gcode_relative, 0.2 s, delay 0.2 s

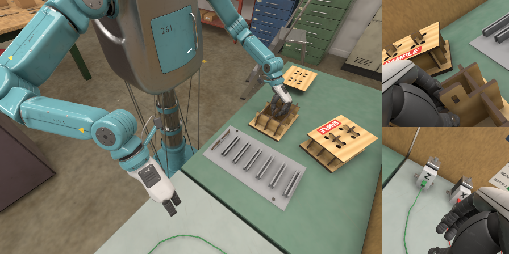R 450 -396 1116, 3 14 -99, 97 -26 0, 23, tips 15 28 124, 21 65 126, 4 66 125. L 495 250 955, 0 -25 -97, -100 4 -1, 2, tips 15 -38 124, 21 -55 125, 4 -55 125. Base. Camera 622 -494 1587, -45 49 -74, 75 66 -2

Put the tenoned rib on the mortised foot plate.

T1 G91 G1 X0.0 Y0.0 Z0.0 A0.0 B0.0 C0.0 S22.8
T2 G91 G1 X-0.4 Y-0.3 Z0.5 A-0.1 B-0.1 C0.0 S2.0
T2 M100 (thumb) 0.0 7.1 2.0
T2 M100 (index) 0.6 -5.7 1.6
T2 M100 (middle) -0.3 -4.7 1.8
